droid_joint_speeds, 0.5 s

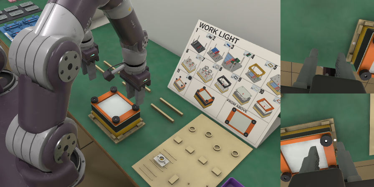R joints -21 22 21 106 0 30 21, 400 -56 938, 0 1 -100, 0 -100 -1, 34. L joints -4 13 28 117 -1 21 5, 362 170 927, 1 0 -100, 0 -100 0, 34. Torso joints 713. Base. Camera -6 -555 1543, 48 56 -67, 76 -65 0

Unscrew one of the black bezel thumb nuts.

[0.00, 0.02, 0.02, 0.00, 0.01, -0.05, 0.38, 0.64, 0.00, 0.00, 0.00, 0.00, 0.00, 0.00, 0.00, 0.64, 0.000, 0.000, 0.000, 0.000]
